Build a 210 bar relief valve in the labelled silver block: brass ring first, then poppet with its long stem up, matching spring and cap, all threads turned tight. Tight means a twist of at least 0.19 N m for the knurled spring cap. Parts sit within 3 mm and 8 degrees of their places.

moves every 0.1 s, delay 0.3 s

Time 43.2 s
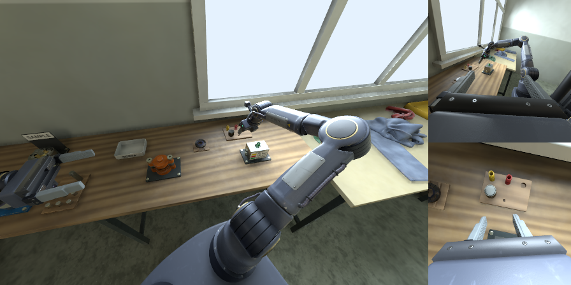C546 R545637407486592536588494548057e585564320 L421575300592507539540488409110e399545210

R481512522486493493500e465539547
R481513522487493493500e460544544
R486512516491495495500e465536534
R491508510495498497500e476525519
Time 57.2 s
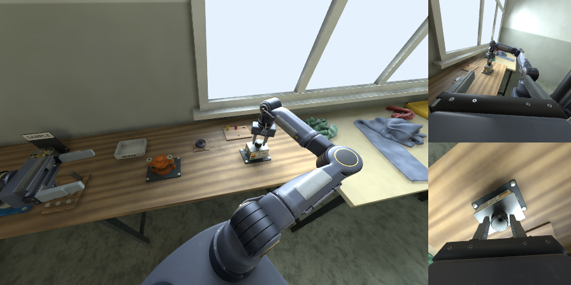C546 R565640383500600500403500522038e603591315 L421575300592507539540488409110e399545210

R500499498500518500500
R500499498500531500500
R500499499500544500500
R500499499500553500500
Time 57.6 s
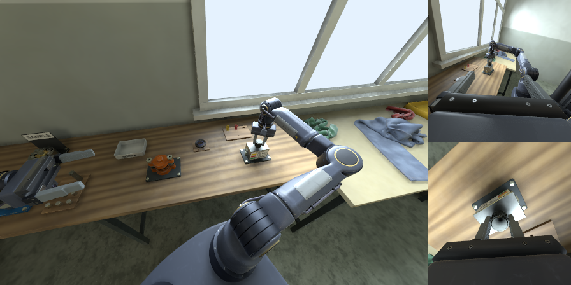C546 R565640383500600500406500534037e603590315 L421575300592507539540488409110e399545210

R500499499500555500500
R500499499500555500500
R500499499500556500500
R500499499500556500500
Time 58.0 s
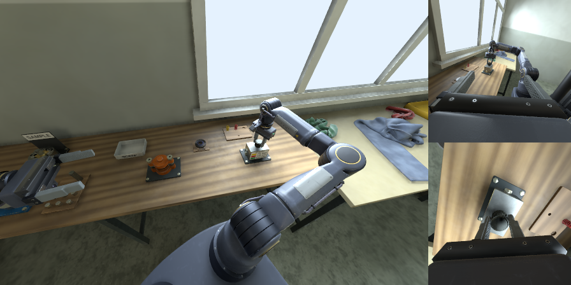C546 R565640383500600500452500588037e602586314 L421575300592507539540488409110e399545210

R500499499500556500500
R500499499500556500500
R500499499500556500500
R500499499500556500500
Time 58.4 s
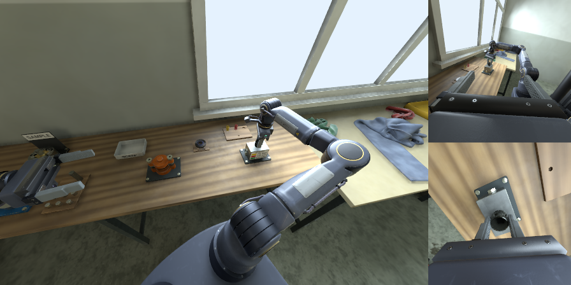C546 R565640383500600500532500595037e601581313 L421575300592507539540488409110e399545210

R500499499500556500500
R500499499500556500500e492483498
R500499499500556500500
R500499499500555500500
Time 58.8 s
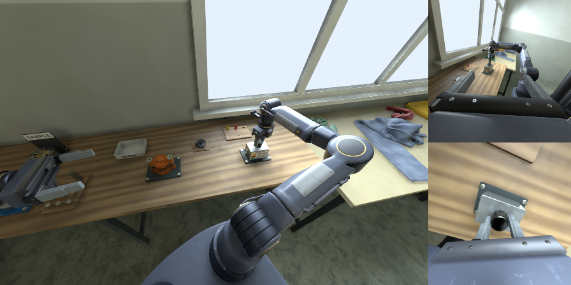C546 R565640383500600500586500551037e599577312 L421575300592507539540488409110e399545210

R500499499500556500500
R500499499500555500500
R500499499500556500500e488484499
R500499499500557500500
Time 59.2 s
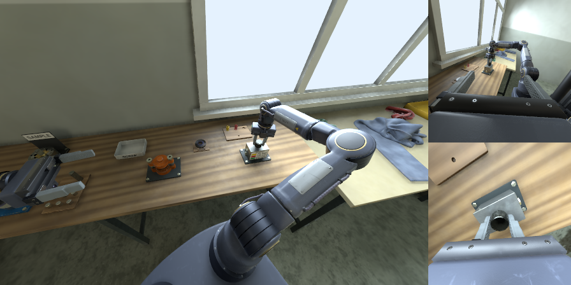C546 R565640383500600500592500461037e595569312 L421575300592507539540488409110e398545210

R500499499500556500500
R500499499500556500500
R500499499500556500500e487486500
R501499498500556500500
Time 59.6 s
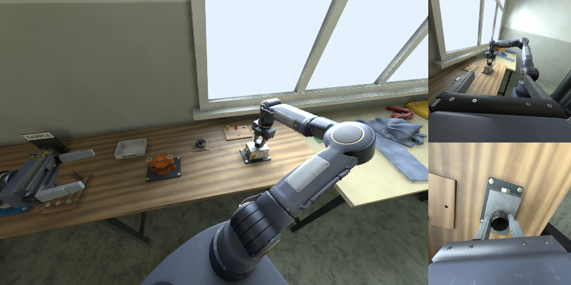C546 R565640383500600500534500406037e590563311 L421575300592507539540488409110e399545210

R500499498500556500500
R500499498500550500500
R500499498500539500500e491492501
R500499498500524500500
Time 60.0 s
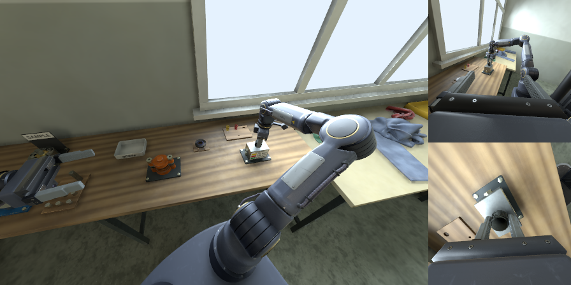C546 R565640383500600500454500411037e586557311 L421574300592507539540488409110e399545210

R500499498500511500500
hold
hold
R500499498500499500511
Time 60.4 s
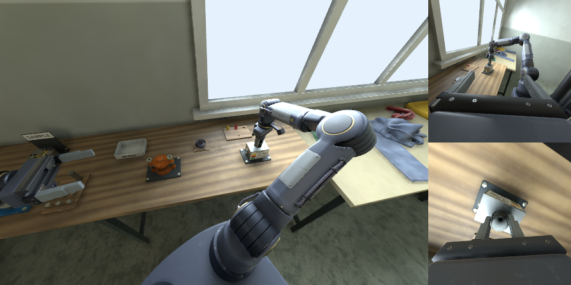C546 R565640383500600500423500436037e583555311 L421574300592507539540488409110e399545210

hold
hold
hold
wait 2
R501500499500498500500
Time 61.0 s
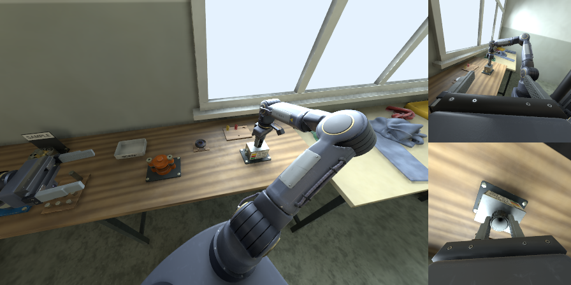C546 R565640383500600500423500436048e583555311 L421574300592507539540488409110e399545210

R501500499500489500500
R500499499500476500500
R500499500500461500500e507506500
R500499499500451500500
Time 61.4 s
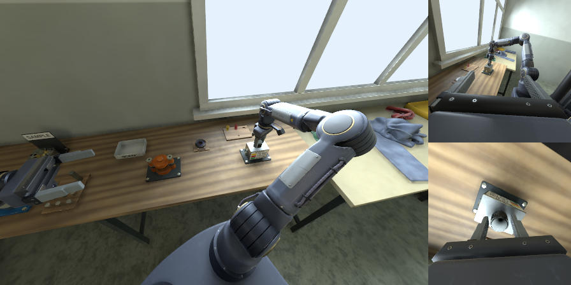C546 R565640383500600500428500431048e584555311 L421574300592507539540488409110e399545210

R500499499500446500500
R500499499500445500500e511512500
R500499499500445500500
R500499499500444500500
